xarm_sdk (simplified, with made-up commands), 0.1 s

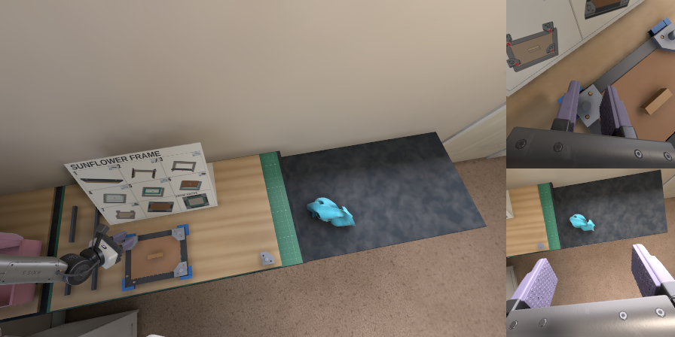R 277 -401 674, 52 12 -85, 34 -94 8, 94. L 203 468 74, 58 -28 -76, -44 -90 0, 28. Base. Head 10 68. Camera 215 10 933, 36 6 -93, 17 -99 0
right.set_servo_cartesian([276.9, -401.3, 673.9, 174.5, -31.8, 23.1])
right.set_gripper_position(850)
left.set_servo_cartesian([203.5, 467.5, 74.2, -179.8, -40.4, -26.0])
left.set_gripper_position(256)
base.move(0.0, 0.0, 0.0)
head.move(9.9, 68.4)

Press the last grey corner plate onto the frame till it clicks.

right.set_servo_cartesian([276.9, -401.4, 673.7, 174.4, -31.8, 23.1])
left.set_servo_cartesian([204.2, 451.4, 95.2, -179.8, -40.4, -25.5])
left.set_gripper_position(383)
head.move(9.7, 68.4)
